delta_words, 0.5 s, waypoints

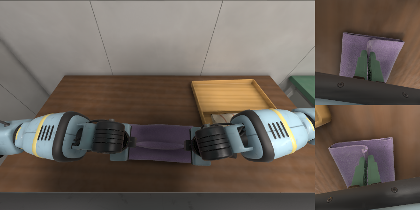R 132 501 208, 0 94 34, -3 34 -94, 4. L -113 500 220, 3 94 34, 3 -34 94, 4. Base. Head 0 50. Camera 558, 0 77 64, 100 0 0

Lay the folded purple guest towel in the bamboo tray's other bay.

R left 2 down 19 near 32 tipaway 2 open 33 L down 20 near 32 tipaway 2 open 33 B500500500
